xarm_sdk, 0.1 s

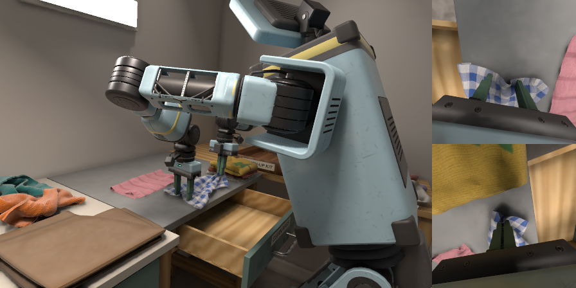R 428 -110 870, -1 11 -99, -100 5 1, 2. L 426 115 836, 0 0 -100, 100 -10 0, 48. Base. Camera -157 792 1192, 55 -81 -19, -82 -57 7
right.set_servo_cartesian([427.8, -109.6, 869.6, 179.2, 6.2, -92.7])
right.set_gripper_position(18)
left.set_servo_cartesian([425.9, 114.7, 836.1, 180.0, 0.1, 84.4])
left.set_gripper_position(370)
base.move(0.0, 0.0, 0.0)

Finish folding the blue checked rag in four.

right.set_gripper_position(25)
left.set_servo_cartesian([425.9, 114.7, 833.1, 180.0, 0.1, 84.3])
